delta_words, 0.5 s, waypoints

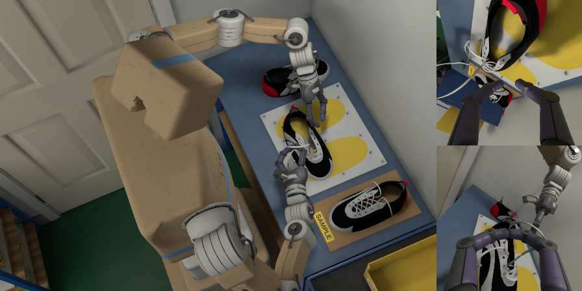R 34 1514 678, -6 13 99, 78 -61 13, 0, tips 0 -8 131, 0 5 132. L 134 1541 774, 22 83 -52, 53 35 77, 20, tips 0 19 146, 0 -18 146. Base. Camera 1660, -11 90 41, 99 12 0

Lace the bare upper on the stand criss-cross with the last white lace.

R right 29 down 8 away 5 tipaway 3 cw 2 tipleft 25t500507496i500489493 L right 0 tipaway 0t500500500i500499500 B501500500
